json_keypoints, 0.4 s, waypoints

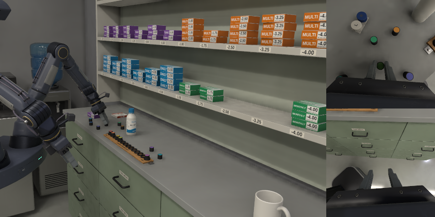R 488 -276 96, 32 38 -87, 76 -65 0, 42. L 374 501 26, 49 -1 -87, -2 -100 0, 20. Camera 941 -1275 548, -12 97 -23, 99 13 4
{"right": {"points": [449.6, -321.3, 199.7, 465.0, -255.8, 95.6, 511.7, -295.9, 95.5]}, "left": {"points": [316.0, 502.0, 130.4, 374.1, 480.5, 25.6, 374.9, 520.9, 25.6]}}

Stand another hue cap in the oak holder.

{"right": {"points": [450.0, -320.9, 199.7, 465.4, -255.4, 95.6, 512.0, -295.6, 95.5]}, "left": {"points": [323.7, 492.6, 159.1, 380.9, 474.0, 54.2, 382.8, 503.6, 54.2]}}
